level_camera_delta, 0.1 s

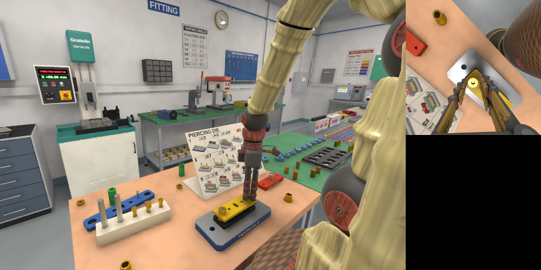R 174 402 587, 1 100 0, -10 0 -100, 34. Base. Camera 496, 0 29 96, 100 -1 0

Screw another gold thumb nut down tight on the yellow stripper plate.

R500500500500442500500 B500500500
